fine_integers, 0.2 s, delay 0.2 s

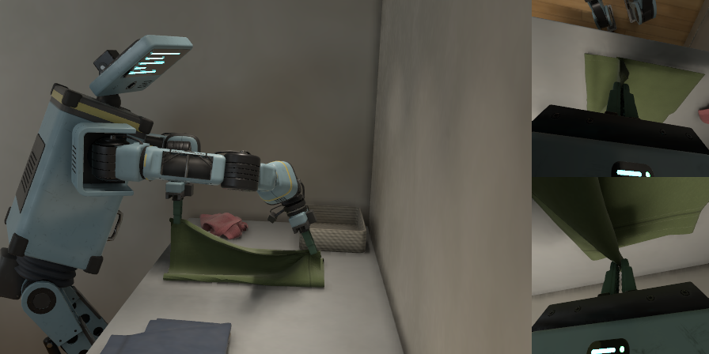R 640 -264 91, 33 -27 -90, 55 83 -5, 6. L 279 -52 159, -3 -4 -100, 52 85 -5, 3. Base. Camera -247 -1907 682, 40 90 -20, 92 -40 3
63984,-26358,9066,7673,26170,-2375,642,27902,-5231,15941,-8457,-30096,686,295,0,0,0

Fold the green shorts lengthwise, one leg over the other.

63955,-26355,9093,7676,26162,-2375,644,27863,-5230,15960,-8459,-30098,687,588,2534,4406,-367
